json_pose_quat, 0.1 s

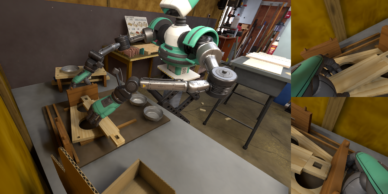R 648 60 64, -2 19 -98, 99 14 0, 62, tips 15 9 124, 21 85 126, 4 85 125, -12 85 121, -28 88 109. L 603 266 79, 6 -37 -93, -99 -16 0, 46, tips 16 -17 124, 21 -78 125, 4 -77 125, -12 -76 122, -28 -75 110. Base. Camera 680 763 502, -43 -72 -53, -89 45 11
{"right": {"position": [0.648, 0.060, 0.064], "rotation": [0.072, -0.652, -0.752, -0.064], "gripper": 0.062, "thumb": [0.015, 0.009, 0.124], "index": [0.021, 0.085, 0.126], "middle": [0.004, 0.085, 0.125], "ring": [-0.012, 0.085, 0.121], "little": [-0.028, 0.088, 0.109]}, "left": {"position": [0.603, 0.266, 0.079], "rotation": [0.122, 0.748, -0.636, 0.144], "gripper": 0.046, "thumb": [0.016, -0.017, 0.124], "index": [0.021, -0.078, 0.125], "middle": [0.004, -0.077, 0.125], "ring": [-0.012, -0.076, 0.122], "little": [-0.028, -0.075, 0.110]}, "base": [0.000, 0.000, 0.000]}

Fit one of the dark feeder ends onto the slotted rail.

{"right": {"thumb": [0.015, 0.008, 0.124], "little": [-0.027, 0.087, 0.109]}, "left": {"position": [0.601, 0.265, 0.079], "gripper": 0.031, "thumb": [0.018, -0.055, 0.111], "index": [0.021, -0.056, 0.120], "middle": [0.004, -0.067, 0.123], "ring": [-0.012, -0.071, 0.121], "little": [-0.028, -0.074, 0.110]}, "base": [0.000, 0.000, -0.001]}
